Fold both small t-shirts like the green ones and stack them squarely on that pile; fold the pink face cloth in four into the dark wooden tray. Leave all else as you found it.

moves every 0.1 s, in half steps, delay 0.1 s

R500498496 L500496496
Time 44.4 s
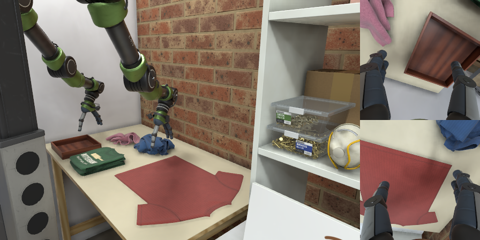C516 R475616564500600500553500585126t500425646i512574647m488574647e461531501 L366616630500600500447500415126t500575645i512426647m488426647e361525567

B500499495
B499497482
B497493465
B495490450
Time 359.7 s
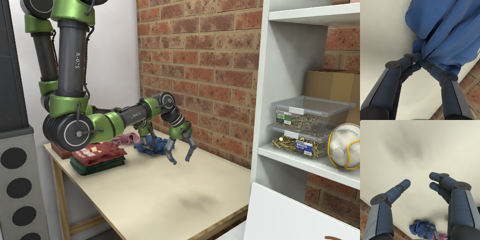C516 R498607489500600500405500468038t500472646i512527646m488527647e422555420 L459633590520597516565475572000t500508645i512495647m488496646e369557522

L502402494503500499500
L503392486503498499500
L505384481503496497500
L508376471505494498500
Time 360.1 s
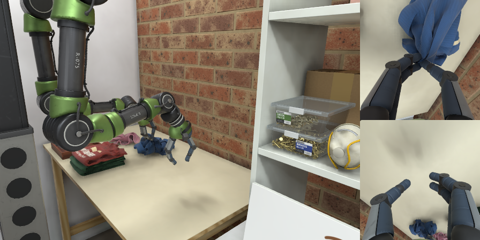C516 R498607489500600500405500468038t500472646i512527646m488527647e422555420 L459618590520596517564473572000t500508645i512495647m488496646e366557520

L509372463506494496500
L514372456508492496500
L516376451508490496500
L520386446508488496500
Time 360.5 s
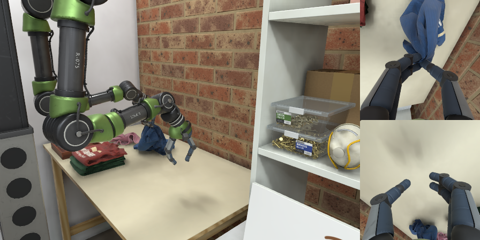C516 R498607489500600500405500468038t500472646i512527646m488527647e422555420 L461598585522595521561470573000t500508645i512495647m488496646e363557518

L524394441508488496500
L528406436508488496500
L529414434508488496500
L529426434507488498500
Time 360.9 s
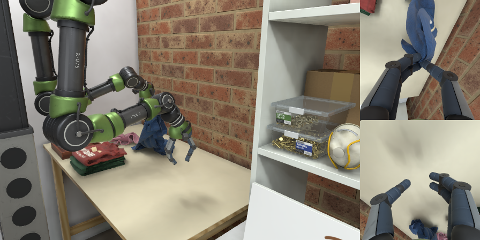C516 R498607489500600500405500468038t500472646i512527646m488527647e422555420 L465580576522594527556465575000t500508645i512495647m488496646e365557520

L528434436507488498500
L527442439505490498500
L524452445505490498500
L516466461
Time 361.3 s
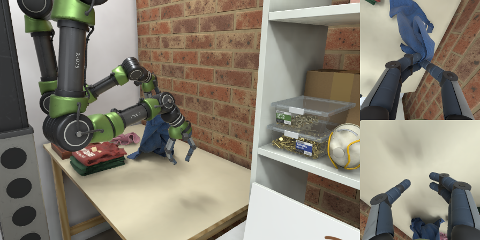C516 R498607489500600500405500468038t500472646i512527646m488527647e422555420 L470569565521592532550461577000t500508645i512495647m488496646e371557521

hold
hold
hold
hold
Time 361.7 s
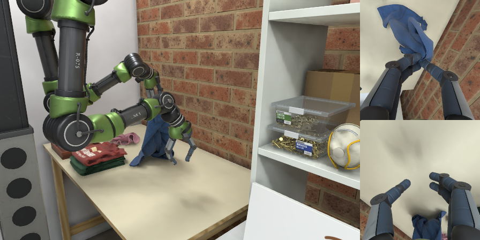C516 R498607488500600500405500468038t500472646i512527646m488527647e422555420 L472565561521592534548460578000t500508645i512495647m488496646e374557521

R498498499
hold
hold
hold
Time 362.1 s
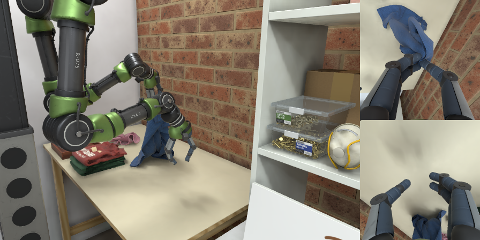C516 R498607489500600500405500468038t500472646i512527646m488527647e422555420 L472565561521592534548460578000t500508645i512495647m488496646e374557521

hold
hold
hold
hold
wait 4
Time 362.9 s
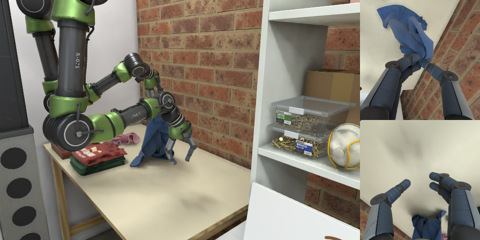C516 R498607489500600500405500468038t500472646i512527646m488527647e422555420 L472565561521592534548460578000t500508645i512495647m488496646e374557521

hold
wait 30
R492494504505504493500t500503500i500498500m500497500
R488490508509508488500t500504499m500497499
R482488515514512486500t500512496i500491498m500491497
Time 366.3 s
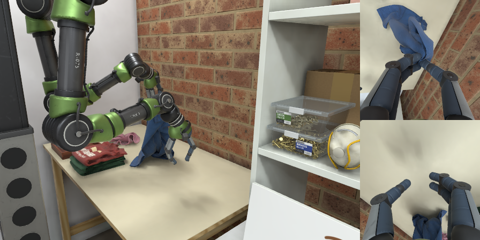C516 R498607489500600501405501469037t500472646i512527646m488527647e422555420 L472565561521592534548460578000t500508645i512495647m488496646e374557521

R481486516516514485500t500503499i500498499m500497499
R480484520516514485500t500509498i500493499m500493499
R480484520519514484500t500495502i500502501m500503501
R476482523521516484500
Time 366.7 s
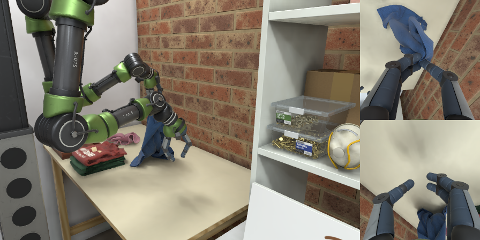C516 R495605492510599509403512477022t500481643i512521645m488520645e421554414 L472565561521592534548460578000t500508645i512495647m488496646e374557521

R474482525523518483500m500504501
R471482528523520483500
R470482529525520484500m500501501
R466480534528522483500
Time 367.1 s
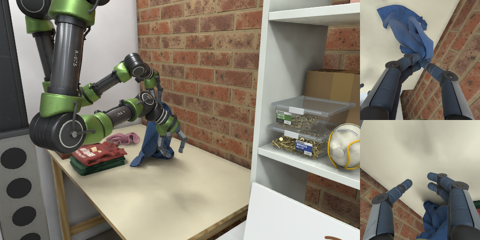C516 R491602496521596519403523489031t500475645i512523646m488523646e421552408 L473565561521592534548460578000t500508645i512495647m488496646e374557521

R465478536532522482500
R462478539534524483500
R461478541536524483500
R460478545538524484500
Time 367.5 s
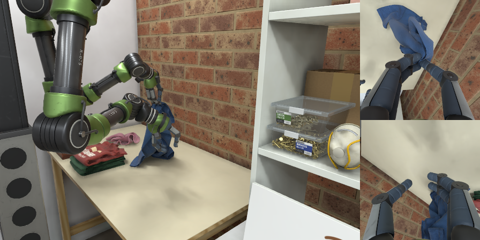C516 R486599503533589532406533506031t500475645i512523646m488524647e426551404 L472565561521592534548460578000t500508645i512495647m488496646e374557521

R457476548541524487500
R455474552543524488500
R455476554544524491500
R456476556543524492500
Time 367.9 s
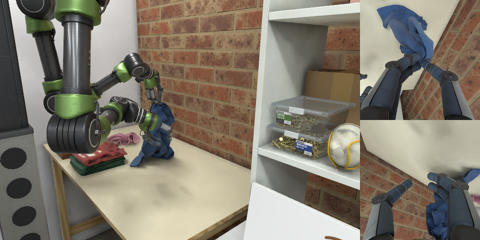C516 R481595510544579544410537524031t500475645i512523646m488524647e433552404 L473565561521592534548460578000t500508645i512495647m488496646e374557521

R458478557543524494500
R457478559542520496500
R460478558542518496500
R460480556541516498500
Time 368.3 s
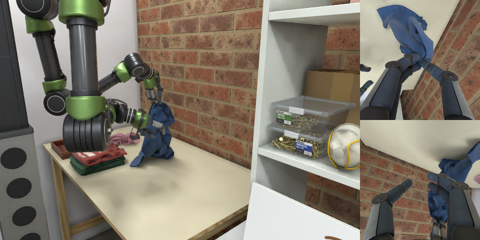C516 R474591521554563556417530546031t500475645i512523646m488524647e438554411 L473565561521592534548460578000t500508645i512495647m488496646e374557521

R463484555539514499500
R464486553537510499500
R466488551535508498500
R469490548534506500500
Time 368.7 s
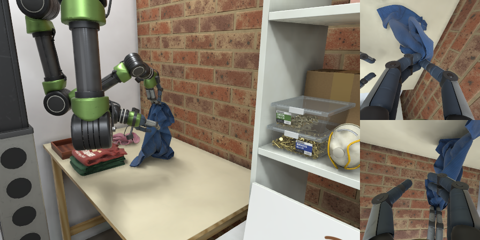C516 R468588530559549564421520558031t500475645i512523646m488524647e439556420 L472565561521592534548460578000t500508645i512495647m488496646e374557521

R474492548532504499500
R476492547530504498500
R477494545530502500500
R478494543528500500500
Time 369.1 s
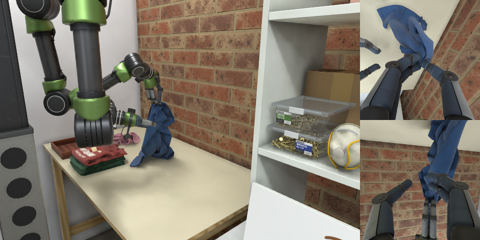C516 R464587537562538569423510563031t500475645i512523646m488524647e438557427 L472565561521592534548460578000t500508645i512495647m488496646e374557521

R479496539525500501500
R485496529517500500500
hold
hold
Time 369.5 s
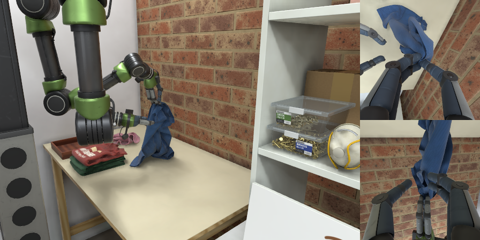C516 R461586544562527574423501564031t500475645i512523646m488524647e436557432 L472565561521592534548460578000t500508645i512495647m488496646e374557521

hold
hold
R501500509502502501500
R504500518502504501500
R509502529503508499500
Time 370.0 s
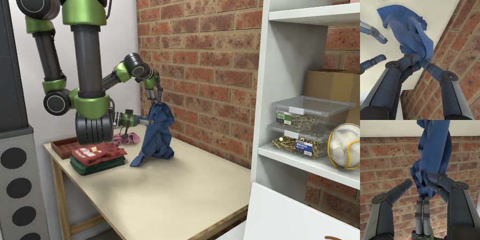C516 R461586546562526574424500564031t500475645i512523646m488524647e436557433 L472565561521592534548460578000t500508645i512495647m488496646e374557521

R511506534501510498500
R516506538500510500500
R520506539500512500500 L499498497
R525506537502512501500
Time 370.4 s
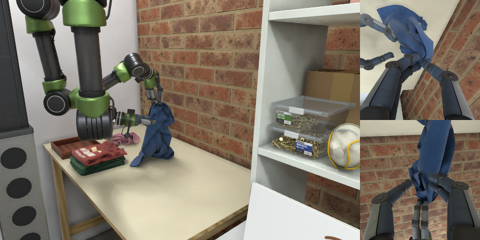C516 R463587551566526571427500568031t500475645i512523646m488524647e434557440 L472565561521592534548460578000t500508645i512495647m488496646e374557521

R526508533502512501500
R525508526500512500500
R522506521500510500500
R514502514
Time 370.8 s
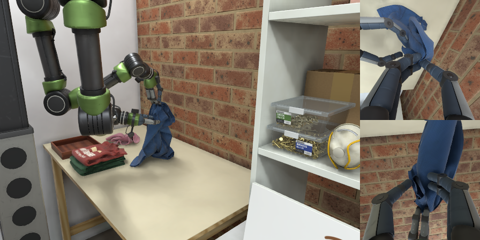C516 R467588556570525567431499573031t500475645i512523646m488524647e433556449 L472565561521592534548460578000t500508645i512495647m488496646e374557521

hold
hold
hold
hold
hold
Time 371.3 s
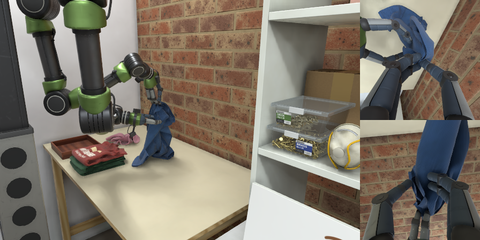C516 R469588558572525565433500574031t500475645i512523646m488524647e432555452 L472565561521592534548460578000t500508645i512495647m488496646e374557521

hold
hold
R499500497
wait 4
Rt500504500i500497500m500495500
R501498498i500496500
R501500496t500504500m500495500
Rt500504500i500496500m500495500
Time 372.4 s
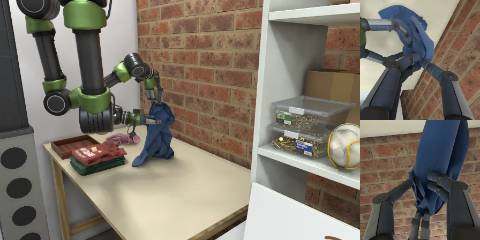C516 R469588558572525565433500574026t500477645i512521646m488521647e432555452 L472565561521592534548460578000t500508645i512495647m488496646e374557521

R501500496t500504500i500496500m500495500
R501498496500502500500t500504500i500496500m500495500
R501498496t500504500i500496500m500494500
Rt500504500i500496500m500494499
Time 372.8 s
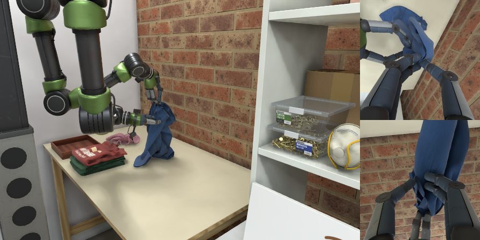C516 R470589558572525565433500575017t500482645i512517646m488516647e432555452 L472565561521592534548460578000t500508645i512495647m488496646e374557521

R501500496498500499500t500504500i500496500m500494499
R501500496t500504500i500496500m500495500
Rt500504500i500496500m500496500
R501500496t500504500i500496500m500496500
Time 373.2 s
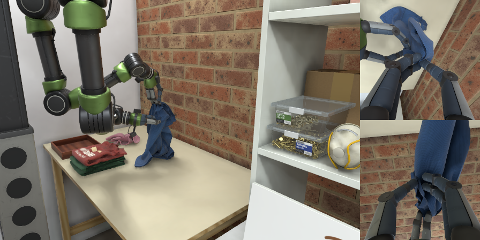C516 R470589558572526564434500575007t500487645i512513646m488509646e432555452 L472565561521592534548460578000t500508645i512495647m488496646e374557521

Rt500504500i500496500m500495500
R501500496t500505500i500496500m500495500
Rt500505500i500496500m500495500
Rt500505500i500496500m500494500
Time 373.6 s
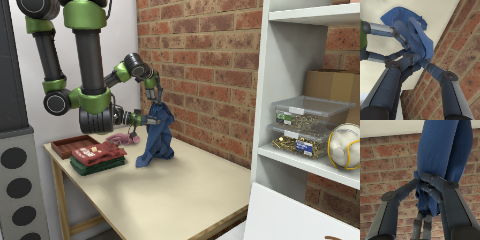C516 R470589557572526564434500575000t500491646i512508646m488506647e433555452 L472565561521592534548460578000t500508645i512495647m488496646e374557521

R499498497t500506499i500496500
Rt500507499i500495500
Rt500502499i500495500m500496498
Rt500509496i500496498m500490495
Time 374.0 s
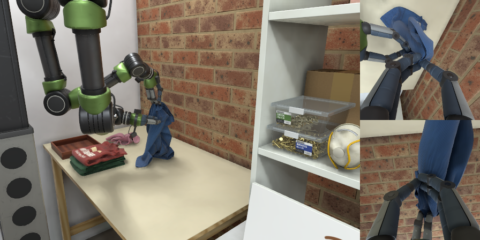C516 R471589557572526564434500575000t500492647i512504647m488506649e433555452 L472565561521592534548460578000t500508645i512495647m488496646e374557521

Rt500521488i500487493m500480490
Rt500531480i500480487m500472484
Rt500533477i500478486m500470482
Rt500531478
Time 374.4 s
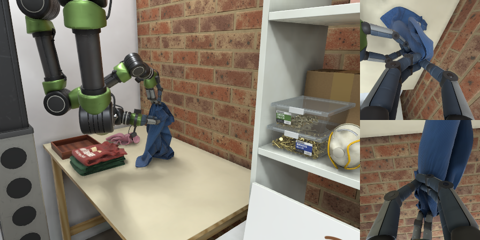C516 R470589557572526564434500575000t500495646i512500645m488505648e433555452 L472565561521592534548460578000t500508645i512495647m488496646e374557521

Ri500482489
Rt500529480
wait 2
R505496487499500502500
R512492474
R520490458497500503500
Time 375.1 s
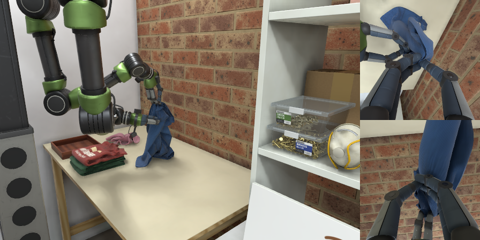C516 R471589556572526564434500575000t500497644i512498644m488504648e433555451 L472565561521592534548460578000t500508645i512495647m488496646e374557521

R525486450497500503500
R528486442496500505500
R530486441
R526486446499500504500
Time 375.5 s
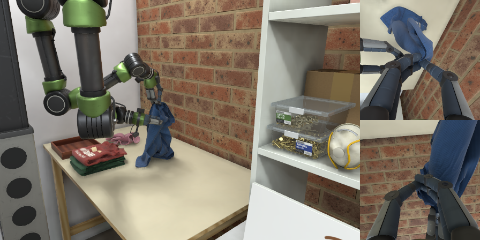C516 R475587549571529564434500575000t500497644i512498644m488504648e434557443 L472565561521592534548460578000t500508645i512495647m488496646e374557521

R523488455497502503500
R516492469
hold
R502500490500500500500
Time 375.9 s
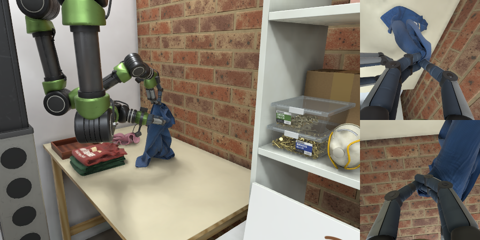C516 R479585542571531563434500575000t500497644i512498644m488504648e436557435 L473565560521592534548460578000t500507645i512495648m488496646e374557521

hold
hold
Lt500470480
hold
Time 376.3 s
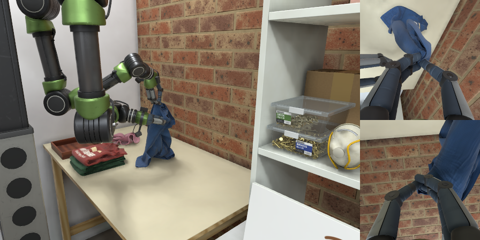C516 R479585542571531563433500575000t500497644i512498644m488505648e436557434 L473565560521592534548460578000t500507645i512495648m488496646e374557521

hold
hold
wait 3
Lt500471483i500501497
Li500490499
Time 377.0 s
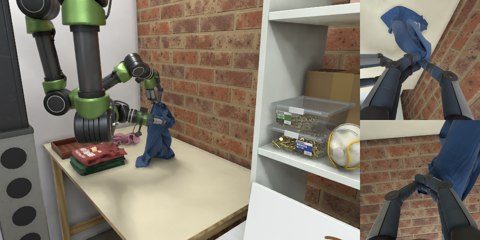C516 R479585542571531563433500575000t500497644i512498644m488505648e436557434 L473565560521592534548460578000t500507645i512495648m488496646e374557521

Li500490499
Li500490498
Li500490499
hold
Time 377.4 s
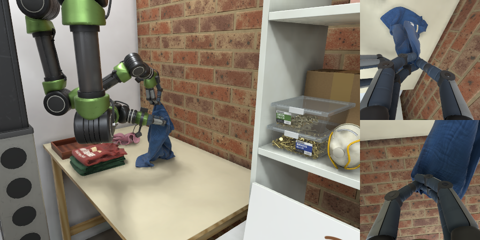C516 R479585541571531563434500575000t500497644i512498644m488504648e436557434 L472565561521592534548460578000t500501643i512484647m488493647e374557521

hold
hold
hold
hold
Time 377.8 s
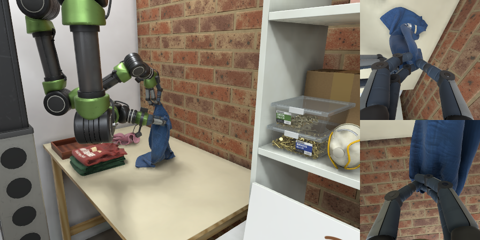C516 R479585541571531563434500575000t500497644i512498644m488504648e436557434 L472565561521592534548460578000t500501643i512476647m488492647e374557521

hold
hold
hold
hold
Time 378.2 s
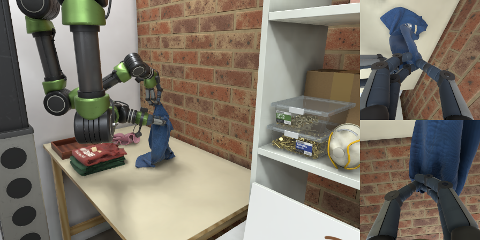C516 R479585541571531563434500575000t500497644i512498644m488504648e436557434 L472565561521592534548460578000t500501643i512476647m488492647e374557521

hold
hold
hold
hold
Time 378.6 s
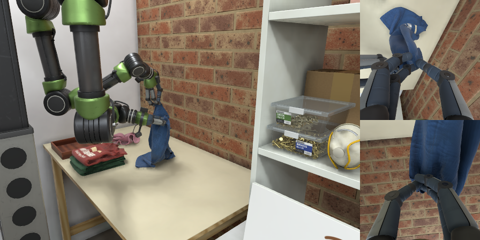C516 R479585541571531563434500575000t500497644i512498644m488504648e436557434 L472565561521592534548460578000t500501643i512476647m488492647e374557521

hold
hold
hold
hold
